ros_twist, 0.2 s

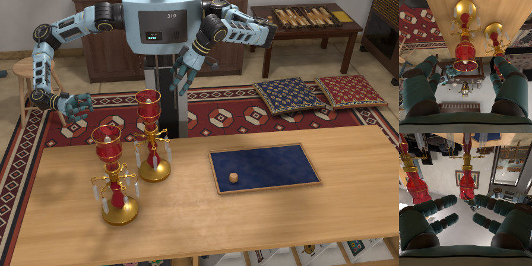R 409 -290 257, 40 92 -1, -92 40 0, 24, tips 19 -20 109, 19 20 109, -19 20 109, -19 -20 109. L 502 35 423, -2 -54 -84, 100 -6 1, 100, tips 18 58 131, 19 -58 131, -19 -58 131, -19 58 131. Base. Camera 1660 -7 1118, -78 8 -62, 10 100 1

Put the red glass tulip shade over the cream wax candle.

finished: true
